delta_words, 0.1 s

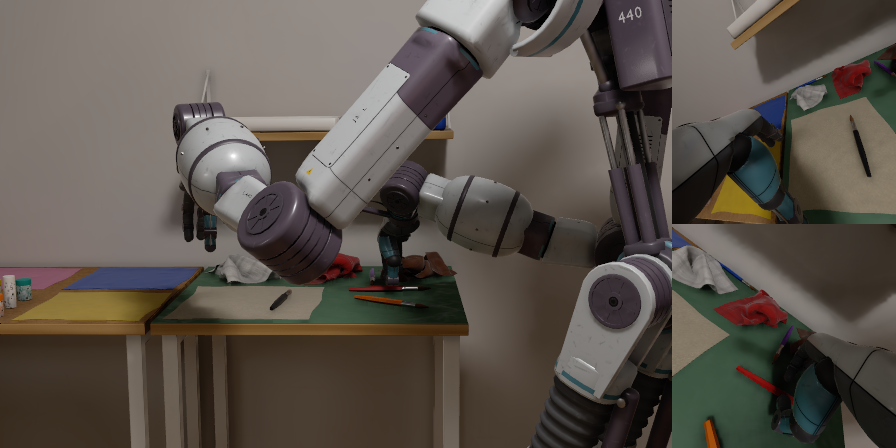R 113 427 2055, 0 100 0, 0 0 100, 13, tips 24 35 133, 26 82 135, 8 55 93. L -261 290 1866, 0 100 1, 31 1 -95, 119, tips 21 13 152, 30 -130 154, 6 -130 154. Base. Camera 1202, 0 14 99, 100 1 0

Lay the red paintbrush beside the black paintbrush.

R down 7 near 1 close 1t500500500i500500500m500499500 L right 0 B500500500
